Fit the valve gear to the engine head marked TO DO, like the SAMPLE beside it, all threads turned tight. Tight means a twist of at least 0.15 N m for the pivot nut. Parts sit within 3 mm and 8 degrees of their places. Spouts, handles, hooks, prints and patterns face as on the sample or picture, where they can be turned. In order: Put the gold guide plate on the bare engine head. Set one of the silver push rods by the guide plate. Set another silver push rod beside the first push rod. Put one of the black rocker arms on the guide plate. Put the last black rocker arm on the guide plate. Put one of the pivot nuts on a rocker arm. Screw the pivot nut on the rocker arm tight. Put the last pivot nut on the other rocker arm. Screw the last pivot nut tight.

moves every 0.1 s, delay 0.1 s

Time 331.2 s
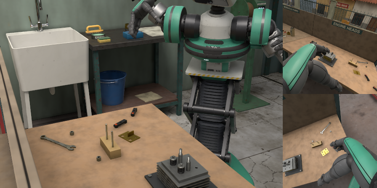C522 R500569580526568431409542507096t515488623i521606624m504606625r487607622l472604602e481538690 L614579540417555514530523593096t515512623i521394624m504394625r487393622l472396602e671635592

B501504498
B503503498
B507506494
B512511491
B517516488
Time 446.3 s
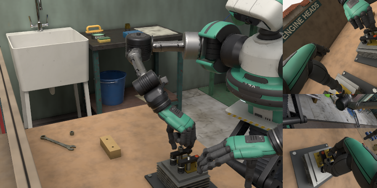C522 R524636467500600500598500481013t515527625i515567626m506543574r490540566l479539560e493583551 L543624414466594505591535478096t515512623i521394624m504394625r487393622l472396602e641638428

R501500500500443501500t500506500i500495500
R500500500501453501500t500501500i500494500
R500500500501467501500i500494500e511497473
R500500501501489501500t500500499i501494500
R500500501500509501500i501494500
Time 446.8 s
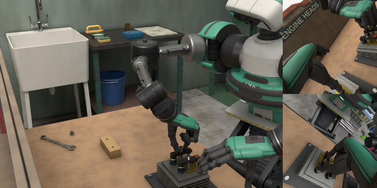C522 R524636467501600500589499546006t515530625i516558626m506543574r490540566l479539560e498583534 L543624414466594505591535478096t515512623i521394624m504394625r487393622l472396602e641639428

R499500501500531501500
R499500500500547501500t501507499i501495498e487498539
R499500499500556501500t501512497i501490496m500500497r500500497l501500498
R498500499500558500500t502515496i502487494e489493551
R499500500499559500500m500500497r500500497l501500497
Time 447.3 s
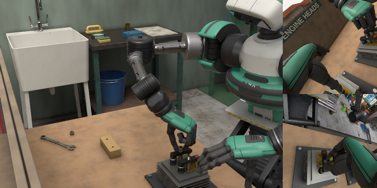C522 R524637467500600501596500472003t514532624i516557626m506543572r490540564l479539558e493582552 L543624414466594505591535478096t515512623i521394624m504394625r487393622l472396602e641639428

R499499500499558500500i502486495m500500497r500500497l501500497e497484546
R499499500499553500500m500500497r500500497
R499499500499548500500m500500497r500500497l500500498e503472526
R499499500499544500500m500500497r500500497l500500498
R499499501499542500500
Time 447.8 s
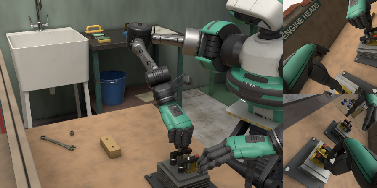C522 R524637467500600501538501408003t514533624i516557626m506544567r490540560l479539554e493572568 L543624414466594506591535478096t515512623i521394624m504394625r487393622l472396602e641639428

R500500501500540500500m500500497r500501498l500501498e503488504 Le501499500
R501500502500542500500e499507497
R500500501500548501500e496517487
R499500501499553501500m500501498r499501499l500501499
R500500501500556501500e501499460
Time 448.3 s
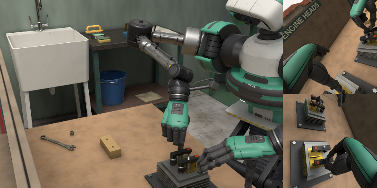C522 R523637467501600500461501408003t515533624i516558626m506544564r490541558l479540552e493573564 L543624414466594505591535478096t515512623i521394624m504394625r487393622l472396602e641639428

R500500501500558500500
R501500501500559500500r500501499l500501499e511490443
R501500501500558501500
R501500501501558501500e519492445
R502500501502558500500e524481451
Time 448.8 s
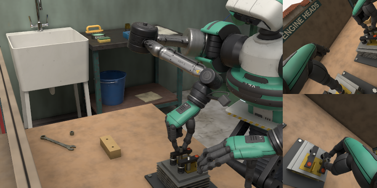C522 R523637467501600499401500484003t515533624i516557626m506545563r490542556l478542551e498570538 L543624414466594505591535478096t515512623i521394624m504394625r487393622l472396602e641639428

R501500501501558500500e531469455
R501499501501555500500t501508498i502490497e527478465
R501499501501543500500t500502499i500498499e519489476
R501500501501529499500t500499500i500501500e513493485 Le500500500
R501500500500514500500t500499500i499501500
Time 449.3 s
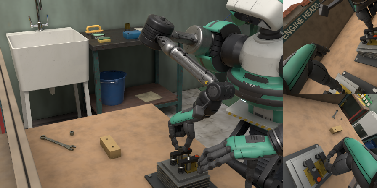C522 R523637468500600500421500561005t515531624i516558626m506545563r490542556l478542551e508561523 L543624414466594505591535478096t515512623i521394624m504394625r487393622l472396602e641638428

R501499500500505500500t501499500i500502500
Rt501498500i500502500
Rt500493500i499509499m500500502r500499502l500499501
Rt500494500i499508499m500499505r500497503l501497503
Rt500498500i500505499m500499503r500499506l501498505
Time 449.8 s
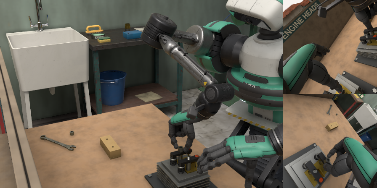C522 R523637468500600500424500565015t515525624i515566625m506544565r490541558l478540552e509561522 L543624414466594505591535478096t515512623i521394624m504394625r487393622l472396602e641639428

R500500500500498500500t500502500m500499506r500500504l500499503
R500500500500491500500t500502500i500499500m500500505r500499503l500500502
R500500500500481500500m500500505r500500502l500500502
R500499500500466500500r500500502e494490515
R499499500500454500500m500500502r500500502l501500502
